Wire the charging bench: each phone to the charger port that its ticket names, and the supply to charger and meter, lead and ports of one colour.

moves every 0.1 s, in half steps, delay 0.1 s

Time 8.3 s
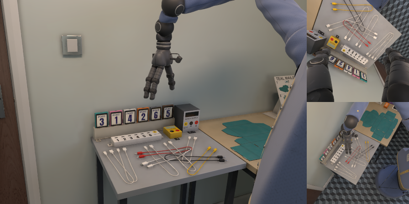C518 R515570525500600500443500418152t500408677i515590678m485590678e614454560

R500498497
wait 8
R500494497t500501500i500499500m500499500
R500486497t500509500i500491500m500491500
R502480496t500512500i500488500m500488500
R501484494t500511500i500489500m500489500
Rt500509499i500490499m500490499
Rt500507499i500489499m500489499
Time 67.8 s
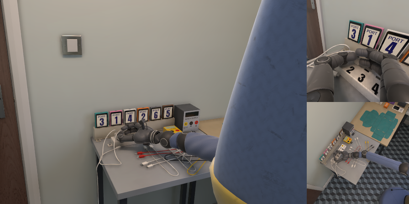C518 R471629545418514556554485583000t500487660i515503657m485514660e589587403

R502502499m500480490
R502500499t500515488i500497496m500485492
Rt500502496i500508501m500497498
R502500499t500493500i500516503m500505500
R502500499t500491500i500517503m500507500
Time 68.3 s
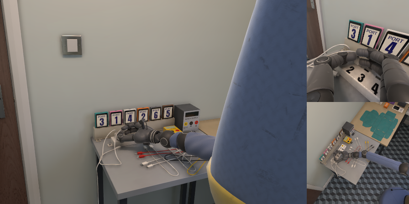C518 R471629545418514556554485583003t500485659i515507657m485515660e589588402

Rt500491500i500517504m500507501
Rt500496498i500507501m500504500
Rt500500498i500501500m500501500
Rt500501499
hold
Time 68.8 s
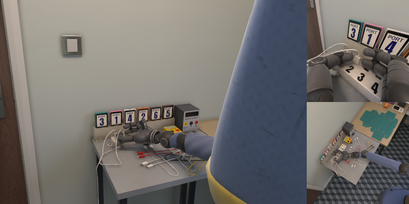C518 R471629545419514556555485583020t500478658i515521660m485520660e590588401

hold
R504496495t500499500i500501500m500501500
R509496491
R520494483
R531492475501500494500
R543486467504502475500
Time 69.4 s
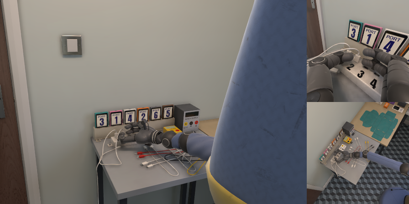C518 R476629542419517557554483582022t500477658i515522660m485521660e593589398

R546476468508506453500e561512464
R540470469508506435500i500499500e568504486
R532468472507504427500e554498511
R525470477504502423500e534490534
R520470481500500421500
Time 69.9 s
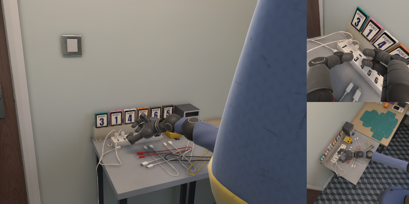C518 R486624535440552561539452579021t500477658i515521660m485521660e608590395

R517468483498496421500
R518470484494488419500
R522472489487476413500
R523474498480460413500
R519478506473444421500
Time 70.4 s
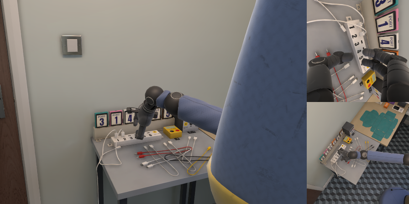C518 R492618532482584550486447584021t500477658i515521660m485521660e604581419

R515484511467428433500
R514488512463416445500
R515494511461406456500
R516498513464398467500
R516500513468396479500
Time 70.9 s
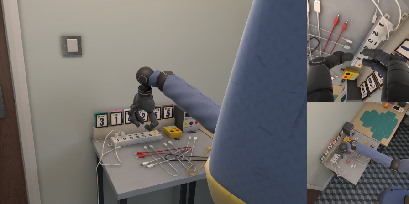C518 R498617535500598517414491550021t500477658i515521660m485521660e566574421

R518504512475398489500
R519508509481404494500
R520512510489416498500
R517520507492434499500
R516530506496454498500
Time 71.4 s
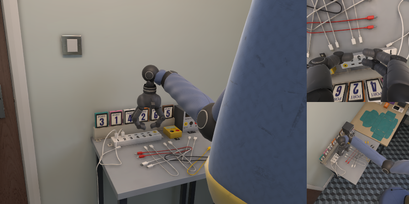C518 R504621538498600501403499474021t500477658i515521660m485521660e553565429

R510538503499470498500
R506540501499484498500
R503536498499490498500
R502526496500494500500
R501514494
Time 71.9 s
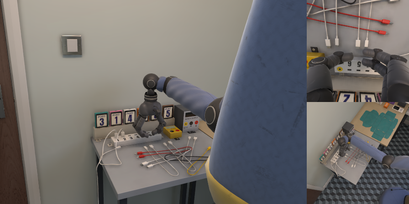C518 R505632539500600500409500458021t500477658i515521660m485521660e561564435

R500504497
hold
hold
hold
hold
R508500477
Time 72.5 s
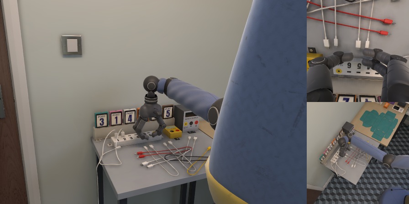C518 R505633539500600500409500458021t500477658i515521660m485521660e563564436

R517508458
R523520442e506544437
R526524440500502500500e514546434
R520528449e522532455
R512524469e528514487
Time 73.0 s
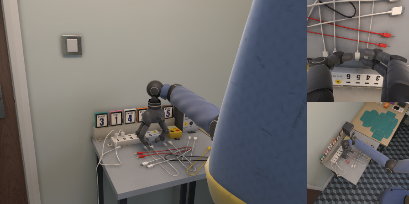C518 R510638527499600500409499459021t500477658i515521660m485521660e563574420

R507522485e527504507
R502520496e524500517
R500512503
R495504506
R494498509i500501500
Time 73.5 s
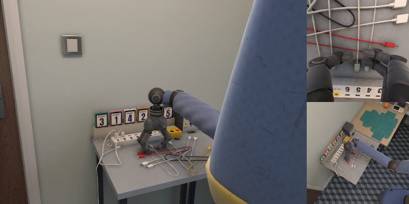C518 R511643526500600500409500459021t500477658i515520660m485521660e568575422

R494498512
R494498512
R494498509
R495498506
R496498505i500501501
